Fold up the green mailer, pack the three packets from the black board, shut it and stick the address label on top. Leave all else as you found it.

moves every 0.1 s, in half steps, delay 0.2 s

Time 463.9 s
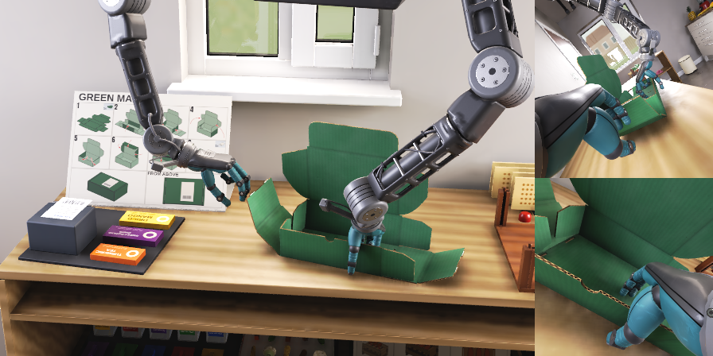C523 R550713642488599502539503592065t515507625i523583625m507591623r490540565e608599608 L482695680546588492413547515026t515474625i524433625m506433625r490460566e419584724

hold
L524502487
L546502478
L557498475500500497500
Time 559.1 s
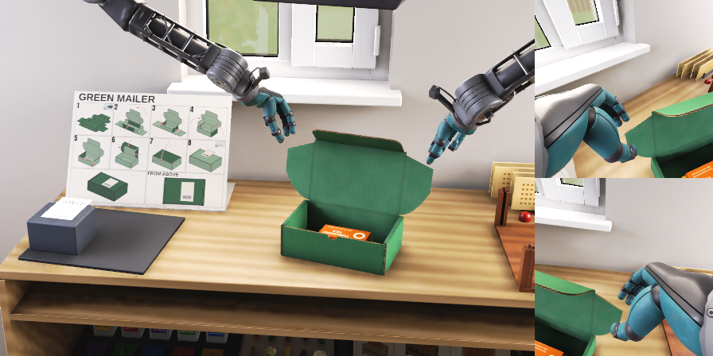C523 R593658663461591516538500592040t515519624i524574626m506574626r490540566e667553621 L511658696539591484461500408040t515481625i523426625m506426625r490459566e407572708

R487564540t500504500i500494500m500494500 L537564516t500495500i500504500m500505500
R479558519t500504500i500494500m500494500 L527558498500498500500t500495500i500504500m500505500e532548486
R485536505t500504500i500494500m500494500 L513536493t500495500i500504500m500505500
Rt500504500i500494500m500494500 L506512497i500504500m500505500
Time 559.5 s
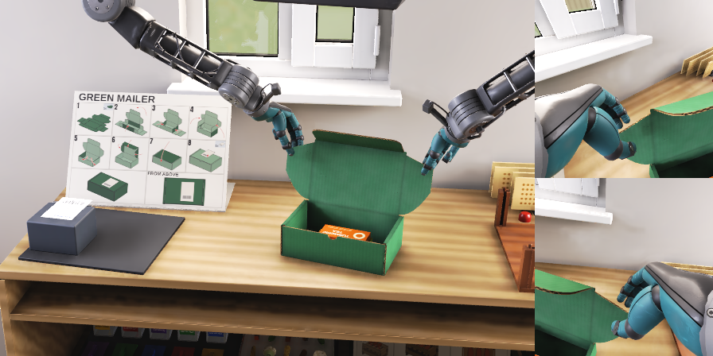C523 R592667670461591517539500592031t515523624i524569626m506568626r490540566e662562617 L517668700540591485465500406031t515476625i523429625m506431625r490459566e411581705

R500500500t500504500i500494500m500494500 Lt500495500i500504500m500505500
Rt500504500i500494500m500494500 Lt500495500i500504500m500505500
Rt500504500i500494500m500494500 Li500505500m500505500
Rt500505500i500493499m500494499 Lt500495500i500505500m500505500
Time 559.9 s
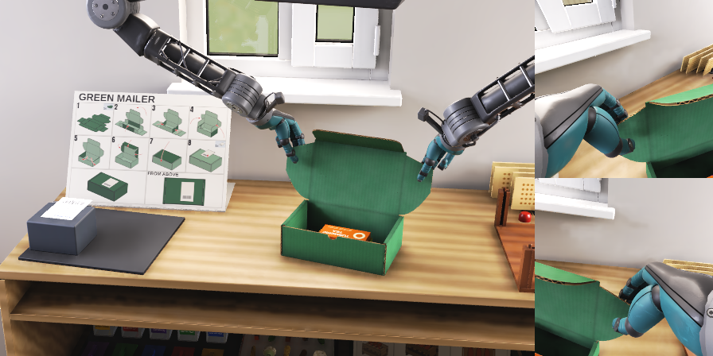C523 R590672670461591517539500592019t515527624i524562626m506561626r490540566e659566616 L518673699540591485465500406021t515471625i523434625m506437625r490459566e414585704

Rt500505500i500493499m500494499 Lt500495500i500505500m500505500
Rt500505500i500494500m500495500 Lt500495500i500505500m500505500
Rt500505500 Lt500495500i500505500m500505500
Rt500505500 Lt500495500i500505500m500505500
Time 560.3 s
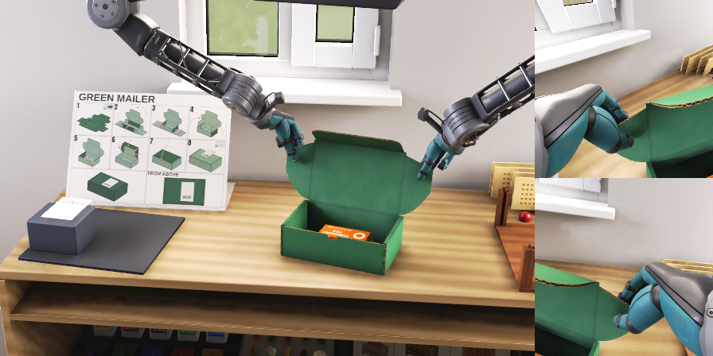C523 R589672670461591517539500592005t515533624i524553625m506553625r490540566e659566616 L518673699540591485465500406008t515464625i523441625m506443625r490459566e414585704

Rt500501500i499497499 Lt500495500i500505500m500504500
R499500499500504500500t501516494i497490496m499492496r500500499e502504504 L500500500500498500500t500500499i500505500m500500499
R496500493500516500500t503530486i495483492m498485491r500500497 L498498493500486500500t501484494i499506497m499507496r500500499
R493498487500528500500t505538479i494479490m498482488 L497498486500472500500t503469485i497512493m499514491r500500497
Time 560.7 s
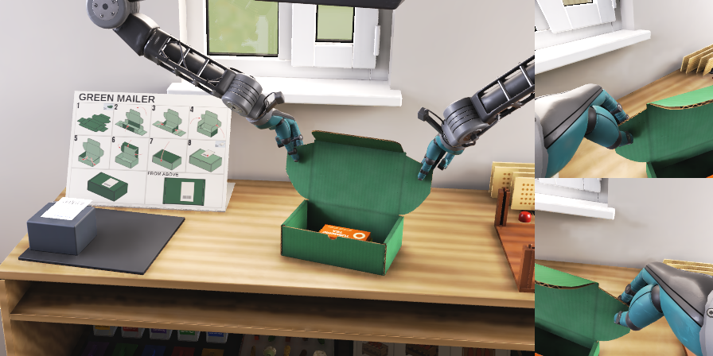C523 R589672670461591517539500592001t515535625i524551626m506551626r490540566e659566616 L518672699540591485465500406000t515462625i524446626m506447626r490459566e414585704

R491498483500534500500r500500497 L495498482500466500500t505459476i496517490m498520488
R491498486500534500500t506537480i494480490m497481488r500500497 L497496483500466500500t506461478r500500497
R488498486500534500500 L498496484500466500500i497517492r500500497
R487498485500534500500r500501497 L500496483499466499500t507463479
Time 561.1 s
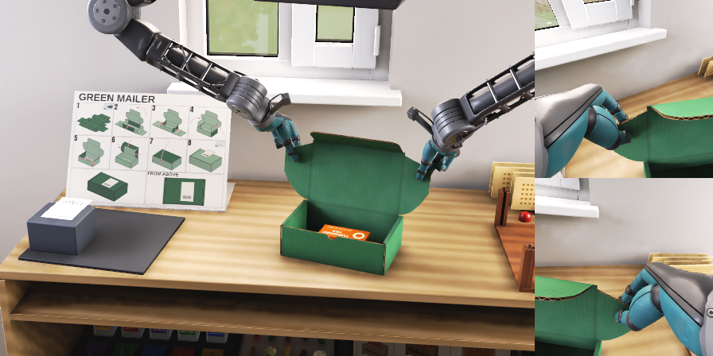C523 R588672668465591524558500582000t515538624i523549625m506550625r490540562e656569613 L518672696542591493485500401000t513459624i520447624m503447625r490459563e415587698

R484498488500536500500 L502498480499466499500m498521487r500500497
R481496488500536503500m497480487r500501497 L505496477499468499500
R474496486497534506500 L512496473493468496500i495515493r500499497
R469496489496532510500 L515496470489468495500
